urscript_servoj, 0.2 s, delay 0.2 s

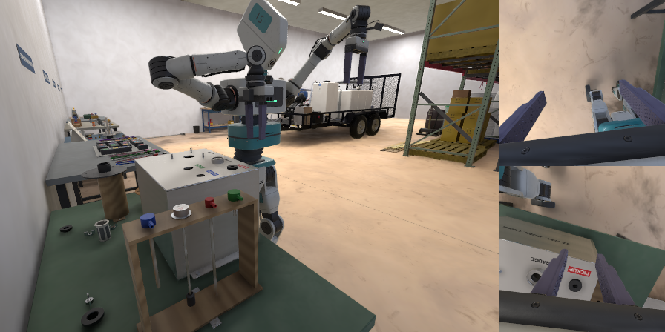R joints 130 68 -109 125 -68 97 -35, 338 -289 392, 1 0 -100, 100 0 1, 49. L joints 150 25 -130 72 -39 102 -147, 453 208 587, 1 0 -100, 0 -100 0, 128. Torso joints 399. Base. Camera 924 -873 522, -70 66 -28, 69 73 -2
servoj([2.2735, 1.1920, -1.9005, 2.1739, -1.1824, 1.7003, -0.6098]) # right
rq_move(157) # right
servoj([2.6205, 0.4276, -2.2638, 1.2519, -0.6790, 1.7771, -2.5637]) # left
rq_move(0) # left
set_torso([0.399])
set_base([0.000, 0.000, 0.0000])

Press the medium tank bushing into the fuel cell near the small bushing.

servoj([2.2734, 1.1935, -1.9001, 2.1730, -1.1811, 1.7032, -0.6114]) # right
servoj([2.6167, 0.4254, -2.2640, 1.2460, -0.6784, 1.7797, -2.5663]) # left
set_base([-0.012, 0.001, -0.1320])
